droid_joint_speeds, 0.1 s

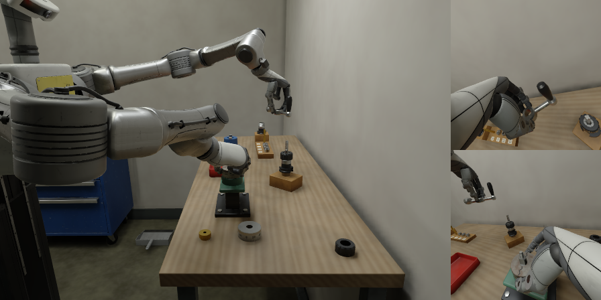R joints 67 66 -69 114 -127 36 -82, 603 -81 120, 4 68 -73, 100 -6 0, 32, tips 13 17 134, 17 84 135, 7 47 76, -11 43 67. L joints 91 44 -65 64 -119 83 -120, 799 159 251, 0 0 -100, -93 -36 0, 23, tips 15 -31 134, 26 -71 136, 7 -69 135, -11 -47 60. Torso joints 712. Camera 523 -889 413, 7 96 -28, 100 -9 -3

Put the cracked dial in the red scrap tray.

[0.00, 0.00, 0.00, 0.00, 0.00, 0.00, 0.00, 0.83, 0.000, 0.000, 0.000, 0.000, 0.000, 0.000, 0.000, 0.000, 0.000, 0.000, 0.000, 0.000, 0.00, 0.00, 0.00, 0.00, 0.00, 0.00, 0.00, 0.93, 0.000, 0.000, 0.000, 0.000, 0.000, 0.000, 0.000, 0.000, 0.000, 0.000, 0.000, 0.000, 0.000]
